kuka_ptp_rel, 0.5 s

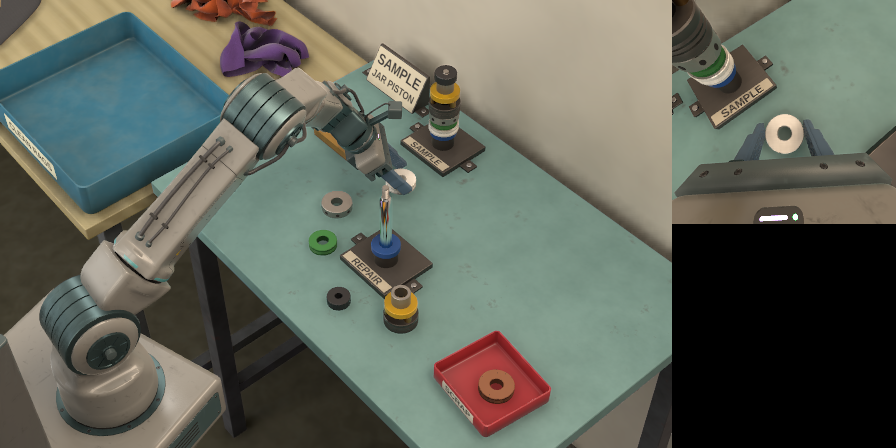R joints 22 52 30 90 -82 46 -73, 714 -117 25, 38 -44 -82, -77 -64 -1, 54. Torso joints 516. Camera -535 -871 1455, 55 40 -73, 55 -83 -4

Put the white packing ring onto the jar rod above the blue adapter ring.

PTP_REL {A1 4.38, A2 -9.82, A3 4.29, A4 3.48, A5 8.48, A6 4.61, A7 -5.80}
GRIP(44.3)
SET_torso({t1 -0.8})
